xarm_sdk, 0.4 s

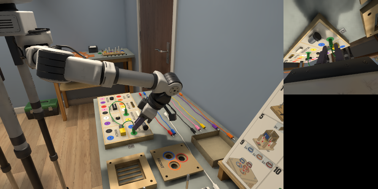R 595 -286 871, -51 28 -82, -49 -87 1, 23. Base. Camera 455 -869 1285, 25 87 -43, 96 -28 -3
arm.set_servo_cartesian([594.6, -285.8, 870.9, 179.6, 35.2, -29.3])
arm.set_gripper_position(178)
base.move(0.0, 0.0, 0.0)

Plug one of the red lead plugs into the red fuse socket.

arm.set_servo_cartesian([609.4, -270.8, 923.4, 180.0, 25.5, -15.5])
